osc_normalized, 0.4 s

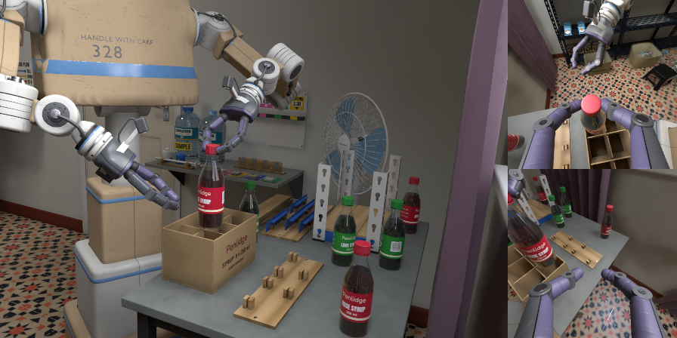R 543 -80 242, 33 71 -62, 91 -42 -1, 26, tips 0 -22 146, 0 21 146. L 454 52 316, 26 -72 -64, -94 -34 0, 22, tips 0 18 145, 0 -21 146. Base. Camera 1225 -375 471, -80 56 -22, 56 83 5

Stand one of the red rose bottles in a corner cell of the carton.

[0.000, 0.000, 0.000, 0.000, 0.000, 0.000, 0.58, 0.000, 0.000, 0.000, 0.000, 0.000, 0.000, -0.009, -0.013, -0.062, 0.000, 0.000, 0.000, 0.88, 0.000, 0.000, 0.000, 0.000, 0.000, 0.000, 0.000, 0.000, 0.000]
